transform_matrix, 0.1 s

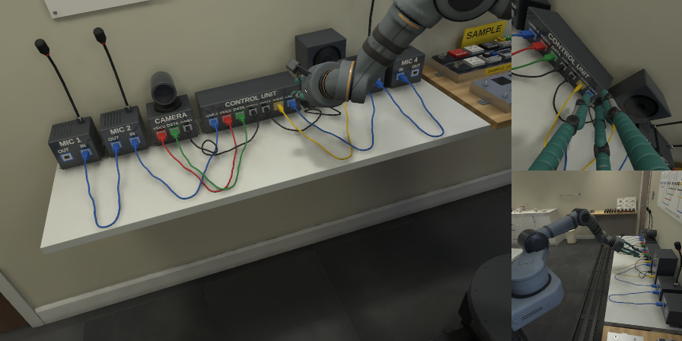R 762 -6 891, 61 -65 -45, 30 -34 89, 27. Base. Camera 437 888 1389, 38 -68 -63, -91 -41 -11
matrix: 0.735 0.302 0.607 0.762 0.678 -0.336 -0.654 -0.006 0.006 0.892 -0.452 0.891; gripper: 0.027
base: 0.000 0.000 0.000

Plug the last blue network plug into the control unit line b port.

matrix: 0.739 0.303 0.602 0.760 0.674 -0.335 -0.659 -0.004 0.002 0.892 -0.451 0.895
